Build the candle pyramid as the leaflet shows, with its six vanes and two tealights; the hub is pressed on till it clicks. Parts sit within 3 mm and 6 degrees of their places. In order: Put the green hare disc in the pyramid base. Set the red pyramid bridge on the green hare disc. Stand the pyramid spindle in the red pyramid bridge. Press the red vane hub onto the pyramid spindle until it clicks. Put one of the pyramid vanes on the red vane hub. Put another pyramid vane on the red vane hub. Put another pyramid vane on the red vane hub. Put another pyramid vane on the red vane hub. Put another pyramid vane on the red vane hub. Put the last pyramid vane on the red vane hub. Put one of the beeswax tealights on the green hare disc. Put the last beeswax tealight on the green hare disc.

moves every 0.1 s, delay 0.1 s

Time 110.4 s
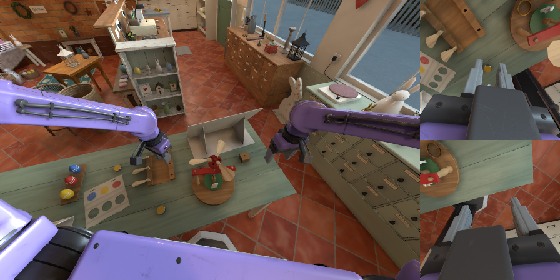C551 R566620321500600500598500519070e615536260 L452626324504600504585499447027e406519275

L438543503501539501500e448547489
L442547503502536501500e456548489
L449555502501532501500e465548495
L457560501501526500500e474548501
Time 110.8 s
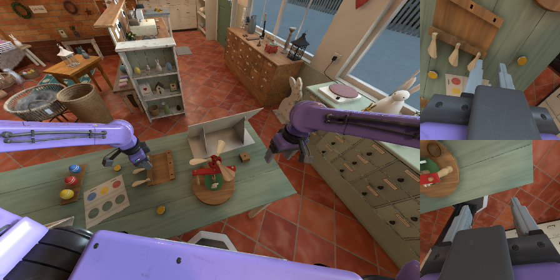C551 R566620321500600500598500519070e616535260 L431641325507600503550499414027e385536271

L470564500500518501500e483545510
L482563500501510501500e491541516
L491555500e498532519
L496542500501501501500e502523518
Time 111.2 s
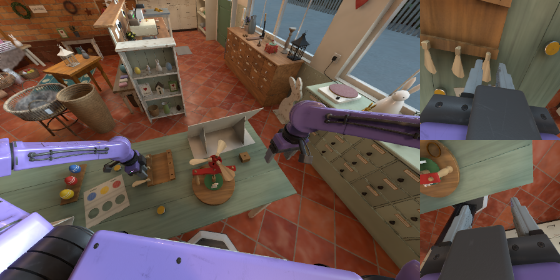C551 R566620321500600500598500519070e616535260 L421664325507600502530499405027e378553273

L499524500
hold
hold
L499500500500500500500
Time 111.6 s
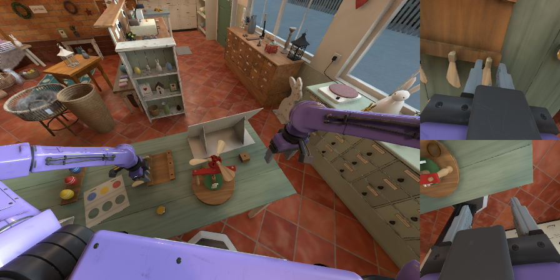C551 R566620321500600500598500519070e615535260 L421673325507600502530500405027e378559278

hold
hold
L499510501
L499519501
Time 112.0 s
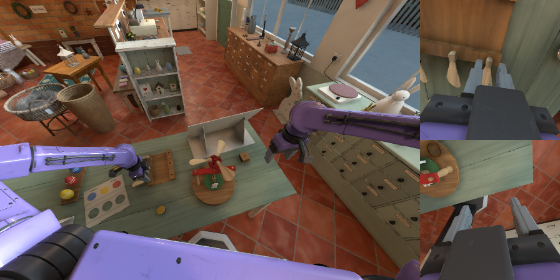C551 R566620321500600500598500519070e615535260 L420673325507600502530500405027e379559278

L499523501
L500519501
L500511501
L500504500
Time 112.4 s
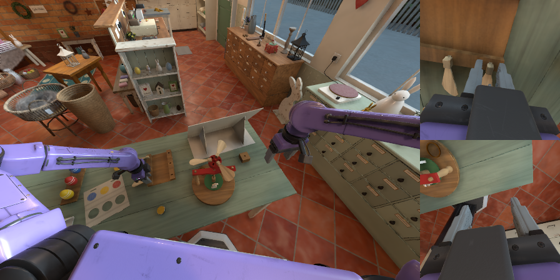C551 R566620321500600500598500519070e615535260 L420680326507600502530500405027e381562282

hold
L500499499501500500473
L500500500
L500500500500500500500
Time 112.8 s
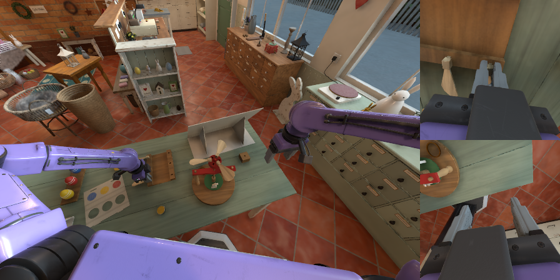C551 R566620321500600500598500519070e615535260 L420680326507600502530500405011e381562283

hold
hold
hold
L500488500e495498491
L501475500e491493482
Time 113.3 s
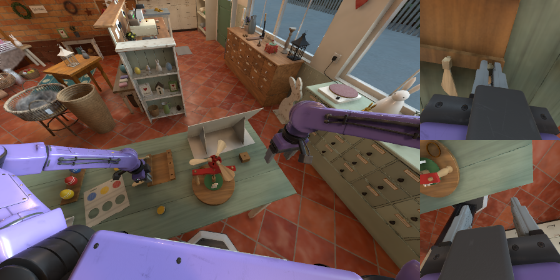C551 R566620321500600500598500519070e615535260 L420681326507600502530500405011e381562283

L506458500500498500500e490485476
L513448500500496500500e496476480
L523443500499493501500e504468489
L531443500499490501500e512464498
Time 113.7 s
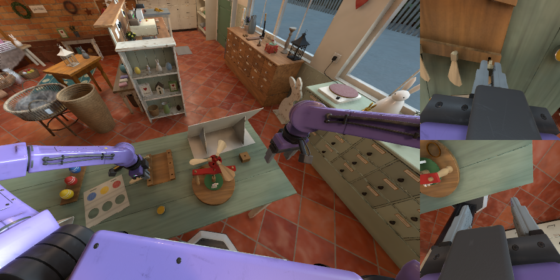C551 R566620321500600500598500519070e616535260 L423665326507600503533501406011e379554275

L538446500499488501500e518462504
L542448500499487501500e523461507
L545450499498486501500e527462509
L547452499499485501500e531463510
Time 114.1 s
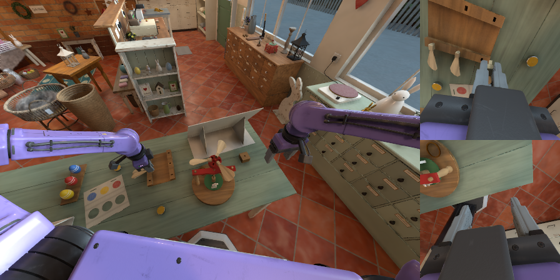C551 R566620321500600500598500519070e615535260 L434648326505600503545501410011e383544276

L549453499499485501500
L550455499499484500500
L552456499498484500500
L553458500498483500500e541470505
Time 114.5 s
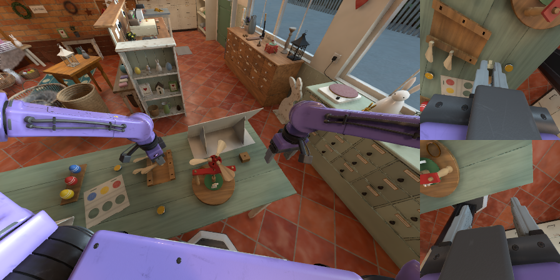C551 R566620321500600500598500519070e615535260 L453629326503600503563501422011e399527280

L555459500499483500500e543473505
L556462499499483500500e544476504
L557464499499482500500e547478503
L559468499498481500500e550482503
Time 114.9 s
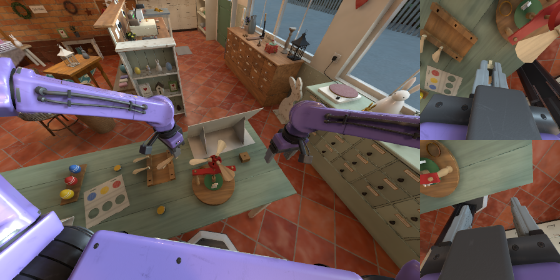C551 R566620321500600500598500519070e615535260 L470616326501600502576501435011e411520281

L561477499498481500500e554487505
L560489499498482500500e554493507
L545507499499486500500e544499510
L527520500
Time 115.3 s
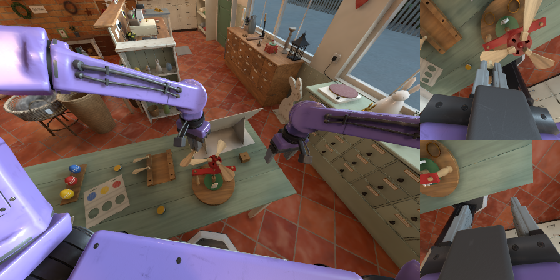C551 R566620321500600500598500519070e615535260 L491607326500600500589501455011e430514282

L511520500500496499500
hold
hold
L500500499
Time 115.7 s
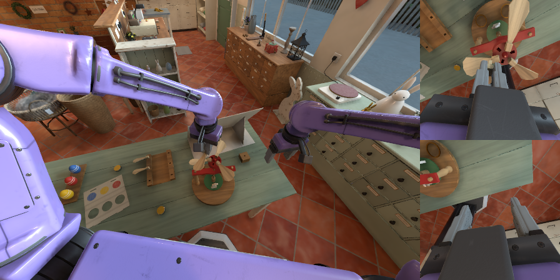C551 R566620321500600500598500519070e615535260 L498613325500600500592500462011e438515285

hold
hold
hold
L507503494
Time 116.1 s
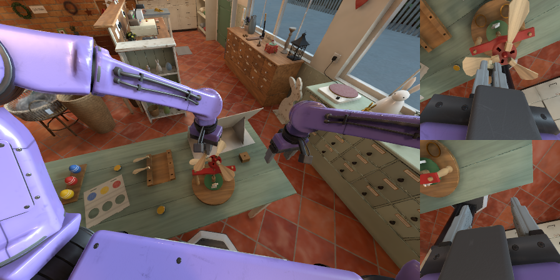C551 R566620321500600500598500519070e615535260 L498613325500600500592500462011e438515285

L515506488
L518508486
L515508488
L510508492
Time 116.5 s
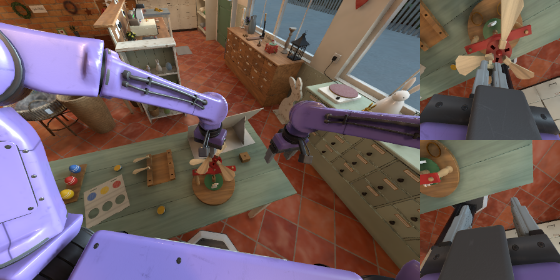C551 R566620321500600500598500519070e616535260 L502615322500600500592500462011e442515285

L505509496
L502510498
L500510499
L500508500
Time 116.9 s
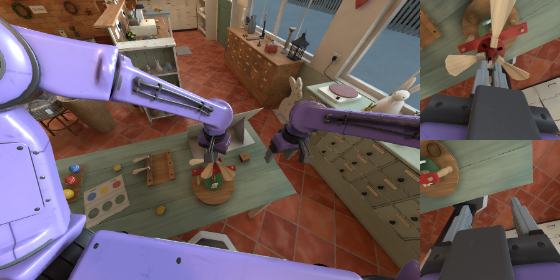C551 R566620321500600500598500519070e615535260 L505618320500600500592500462011e446516286

L500507500
L500506500
L500507500
L499507500
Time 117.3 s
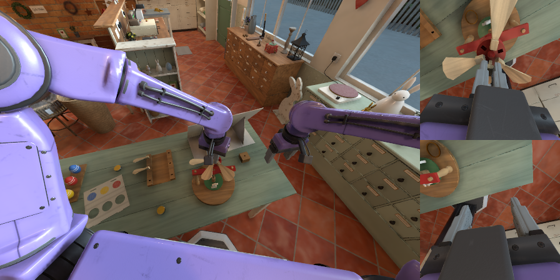C551 R566620321500600500598500519070e615535260 L505621320500600500592500462011e446516287

L499509500
L499509500500501500500
hold
hold
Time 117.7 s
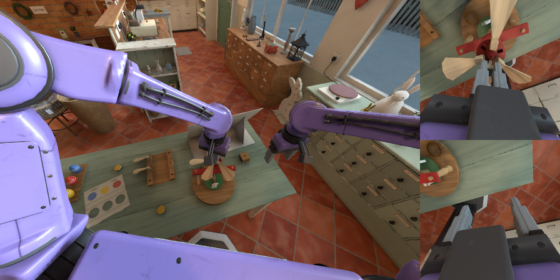C551 R566620322500600500598500519070e615536261 L505621321501600500592500461011e446516288

hold
L499497502
L499487502e493497496
L496478506e487495494
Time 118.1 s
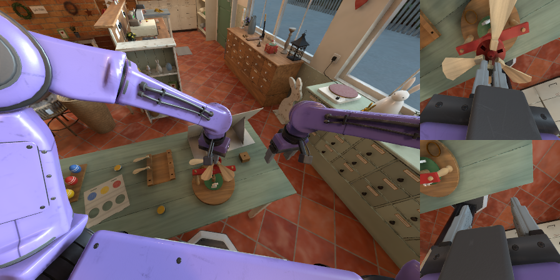C551 R566620321500600500598500519070e615535260 L505620320500600500592500461011e446516287

L491475508e484495495
L484483512e484498498
L481492514e485501501
L485499512e490502502
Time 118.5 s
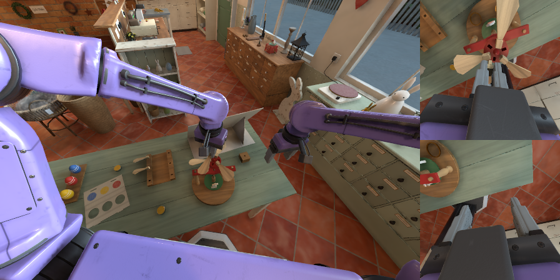C551 R566620321500600500598500519070e615535260 L501613324500600500592500461011e441515285

Le496501501
hold
hold
hold
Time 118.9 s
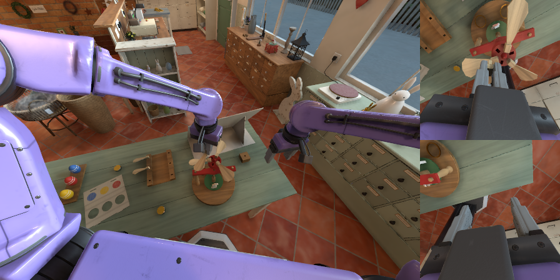C551 R566620321500600500598500519070e615535260 L498613326500600500592500461011e438515285

hold
hold
L507503494
L513506488
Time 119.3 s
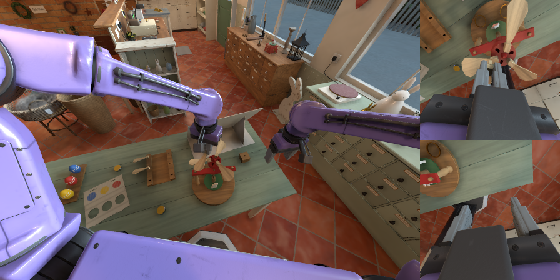C551 R566620321500600500598500519070e615535260 L499613325500600500592500461011e439515285

L516507486
L513507488
L508508492
L504510495
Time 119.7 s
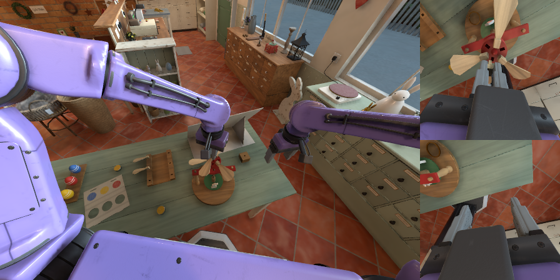C551 R566620321500600500598500519070e615535260 L503616321500600500592500461011e442515285

L502510498
L501510499
L501509500
L500507500
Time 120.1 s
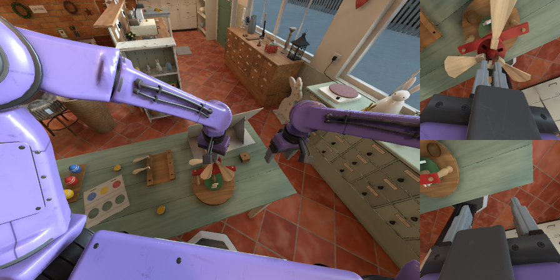C551 R566620321500600500598500519070e615535260 L505620320500600500592500461011e445516286

L500506500
L499506500
L499506500
L499508500
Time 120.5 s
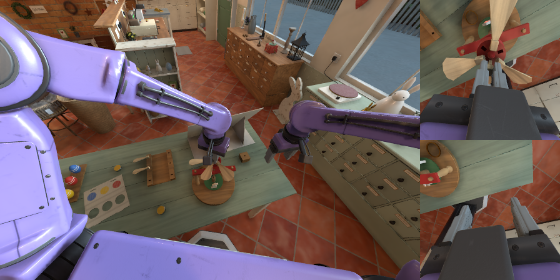C551 R566620321500600500598500519070e615535260 L505621321500600501592500461011e446516287

hold
L500508501
hold
hold
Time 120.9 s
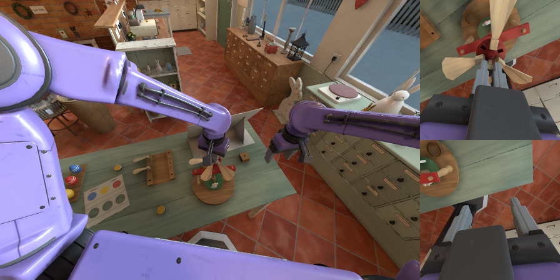C551 R566620322500600500598500519070e615535260 L505621321501600501592500461011e446516287

hold
L499496500
L498485501e491497497
L495477505
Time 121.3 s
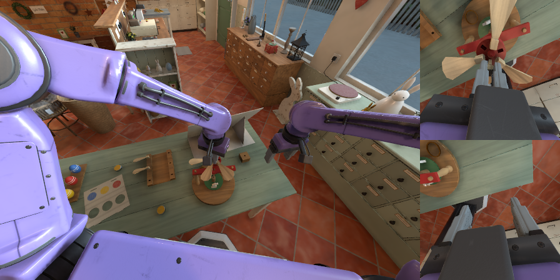C551 R566620321500600500598500519070e615535260 L504620320500600500592500461011e445516286

L491476509
L484485512
L481493514
L486498512
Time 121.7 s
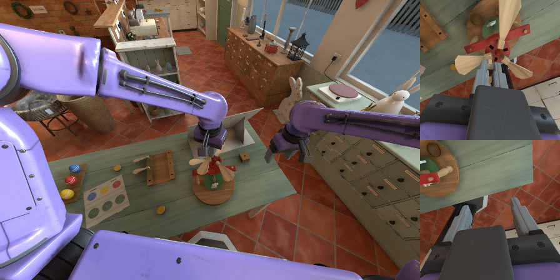C551 R566620321500600500598500519070e615535260 L501614324500600500592500461011e440515285

hold
hold
L500500499
hold
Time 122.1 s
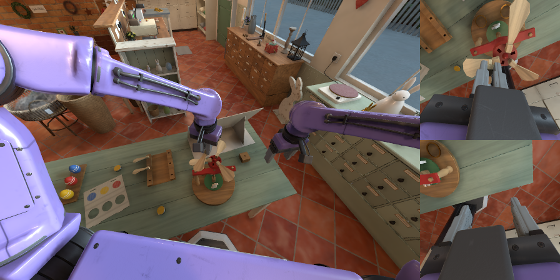C551 R566620321500600500598500519070e615535260 L498613326500600500592500461011e438515285

L501501498
L507503494
L514506489500500501500
L516507487
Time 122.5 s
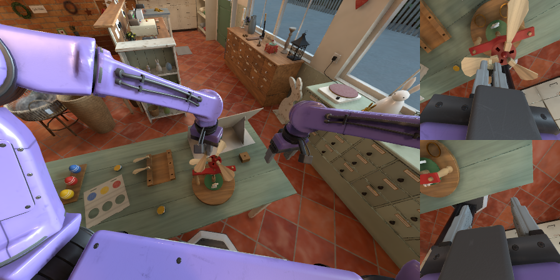C551 R566620321500600500598500519070e616535260 L500614324500600500592500461011e439515285

L514507488
L510507491
L506508494499500500500
L502510497
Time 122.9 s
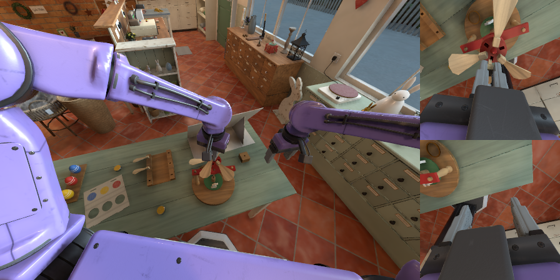C551 R566620321500600500598500519070e615535260 L504617320499600500592501461011e444515285

L501510499
L500509500
L500508500
L500507500
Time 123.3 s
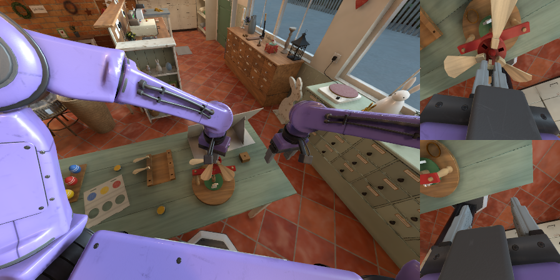C551 R566620321500600500598500519070e615535260 L505620320499600499592501461011e446516286

L499506500
L500505500
L500507500
L500507500
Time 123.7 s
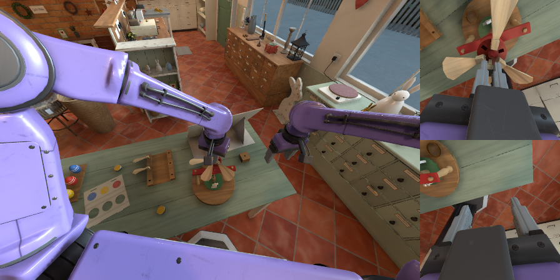C551 R566620321500600500598500519070e615535260 L505621320499600500592501461011e447516287

hold
hold
hold
L499496501e496500500
L498486501e492497496
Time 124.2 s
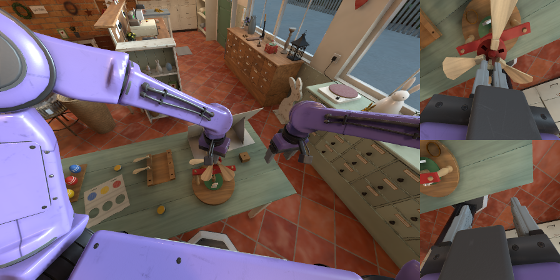C551 R566620322500600500598500519070e615536261 L505621321499600500592501461011e447516288

L495478505e487495494
L490477508e485495495
L484485512e485498499
L482493515e486501502
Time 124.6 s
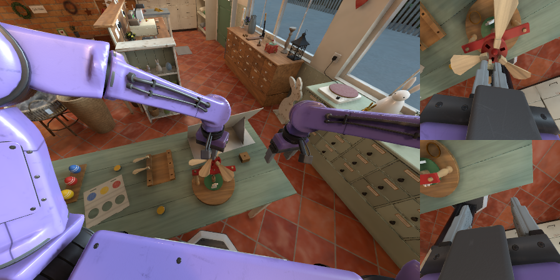C551 R566620321500600500598500519070e615535260 L502615322499600500592501461011e442515285

L486499512e491502502
Le496501501
hold
L501499499
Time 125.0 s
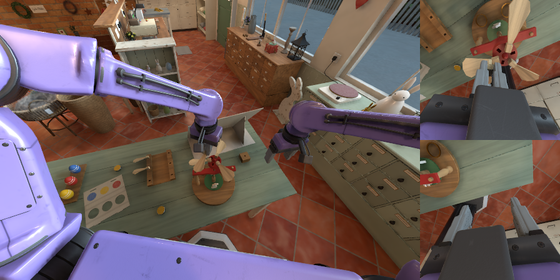C551 R566620321500600500598500519070e615535259 L498614325499600499592500461011e439515286

hold
hold
hold
L506503495498500500500
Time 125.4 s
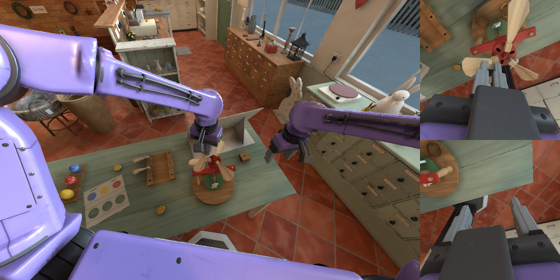C551 R566620321500600500598500519070e615535260 L498614326499600500592501461011e439515286

L513505489495500500500
L516506486494500500500
L514506488495500499500
L509507492496500499500
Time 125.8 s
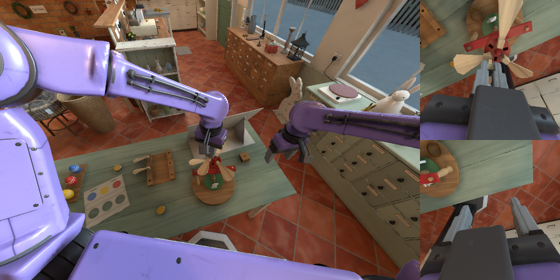C551 R566620321500600500598500519070e615535260 L502615322499600494592499461011e441516287

L505508494
L502509497
L501509498
L500508499
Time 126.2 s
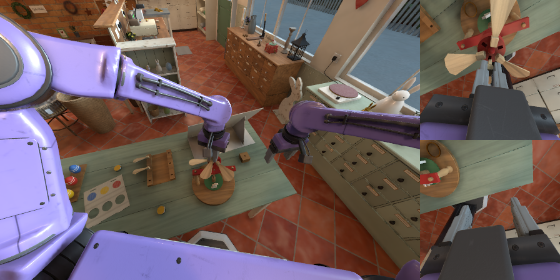C551 R566620321500600500598500519070e615535260 L504619320500600491592497461011e444518289

L500506500
L500504500
hold
hold
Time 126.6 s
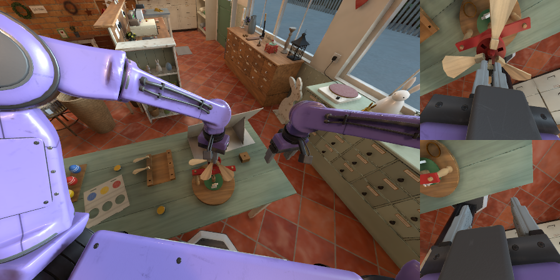C551 R566620321500600500598500519070e615535260 L504621320500600491592497461011e444519290

hold
L500501500
L500503500
L500505500
L500505500
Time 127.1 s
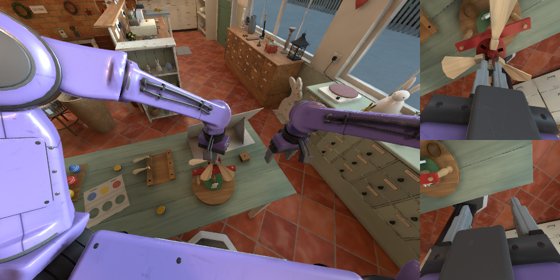C551 R566620321500600500598500519070e615535260 L504621320500600491592497461011e444519290

hold
hold
hold
L499502500
L499503500500500500510
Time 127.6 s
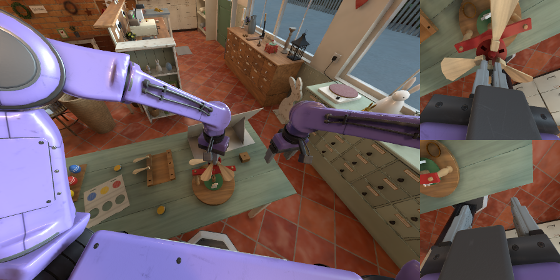C551 R566620321500600500598500519070e615535260 L504622320500600492592497461011e445519291

L500503500500500500508
hold
hold
L500499500
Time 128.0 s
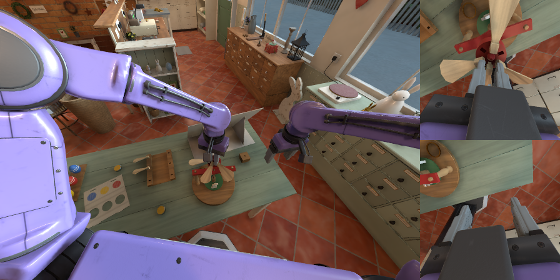C551 R566620321500600500598500519070e615535260 L504623320500600492592497461019e445519291

L500493500e495500500
L500486500
L500481500
L499480500
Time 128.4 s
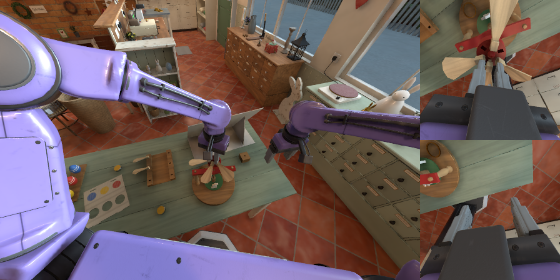C551 R566620321500600500598500519070e615535260 L504620320500600492592497461019e444519290

L499486500
L500493499
hold
hold
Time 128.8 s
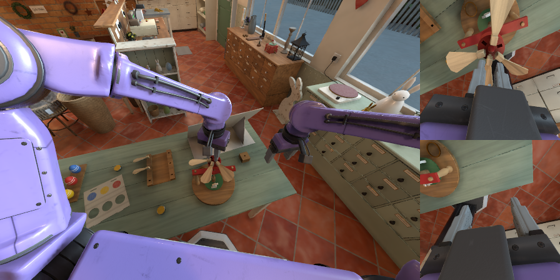C551 R566620321500600500598500519070e615535260 L504615320500600492592497461019e442517289

hold
L488492503500503500508
L475485507501507500500
L458489511502512499500
L446501514502515499500e454504497
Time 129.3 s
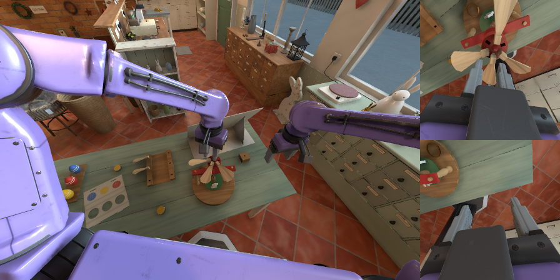C551 R566620321500600500598500519070e615535260 L499612322500600492590497456027e435516287

L440512515502516499500e451510500
L439519516503516500500e451514500
L441523516503516500500
L443526515503516500500
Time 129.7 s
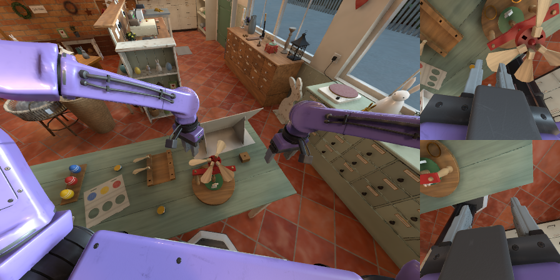C551 R566620321500600500598500519070e616535260 L481615326500600495581497442027e422519287

L444527515502516499500
L444530514502516499500e457526496
L444532514502515499500e457530495
L445534514503515499500e460532494
